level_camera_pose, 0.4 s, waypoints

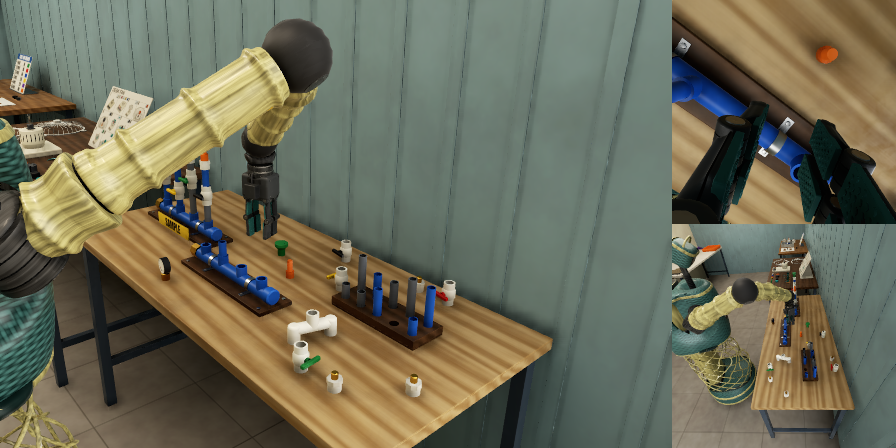R -176 555 1376, 0 100 1, 89 0 -45, 37. Base. Camera 720, 1 36 93, 100 -3 0
R456639594500600501589500455037 B500500500

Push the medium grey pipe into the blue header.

R491640579501600500600499495037
